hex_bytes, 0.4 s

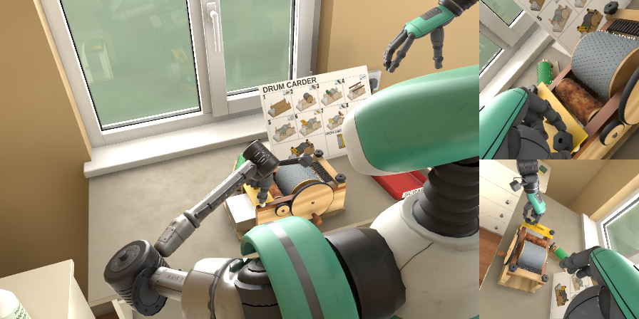R 412 374 868, -1 100 -1, -100 -1 -4, 96, tips 15 -12 123, 21 106 124, 4 106 125, -13 107 122, -28 104 102. L 29 660 736, -1 100 0, 6 0 -100, 11, tips 10 -29 125, 19 -66 125, 7 -45 71, -10 -40 64, -21 -39 58. Base. Camera 1655, -3 59 80, 100 5 0

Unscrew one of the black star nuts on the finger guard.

800800800800800800000800800800800800800800800800800800800800800800800800800800800800D448028A880F7DB759819800800800800800800800800800800800800
